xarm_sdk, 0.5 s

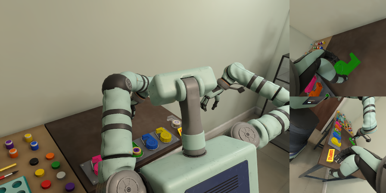R 422 -363 122, 0 0 -100, 26 97 0, 30, tips 12 18 105, 18 61 105, 3 60 106. L 589 -4 72, 0 0 -100, -42 -91 0, 44, tips 13 -11 104, 18 -67 105, 4 -69 105. Base. Camera -208 397 689, 74 -46 -49, -50 -86 6
right.set_servo_cartesian([422.4, -362.6, 122.3, -180.0, -0.1, 165.2])
right.set_gripper_position(318)
right.move_thumb(12.1, 17.8, 104.6)
right.move_index(18.0, 60.6, 105.3)
right.move_middle(3.1, 60.5, 105.7)
left.set_servo_cartesian([588.8, -4.0, 71.9, 179.8, 0.0, -24.6])
left.set_gripper_position(465)
left.move_thumb(13.1, -11.2, 104.2)
left.move_index(18.3, -67.1, 104.9)
left.move_middle(3.5, -68.7, 105.1)
base.move(0.0, 0.0, 0.0)

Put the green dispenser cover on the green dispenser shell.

right.set_servo_cartesian([421.4, -364.0, 122.1, -180.1, -0.1, 165.2])
right.set_gripper_position(319)
right.move_thumb(12.2, 17.1, 104.6)
right.move_index(18.1, 60.8, 105.3)
right.move_middle(3.9, 61.2, 105.7)
left.set_servo_cartesian([587.9, -5.7, 72.5, 180.0, -0.1, -24.6])
left.set_gripper_position(312)
left.move_thumb(13.8, -27.0, 101.7)
left.move_index(17.6, -56.3, 103.3)
left.move_middle(3.1, -62.8, 104.1)
base.move(-59.2, -117.4, 14.4)
